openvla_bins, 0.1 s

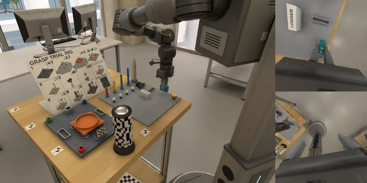R 501 -429 895, 1 85 53, 94 -18 28, 110. L 155 -29 1070, 1 85 53, 66 -40 64, 17. Base. Camera 601, -1 -85 -53

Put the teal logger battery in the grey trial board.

128 128 128 128 128 128 255 127 126 126 128 128 128 0 128 128 128
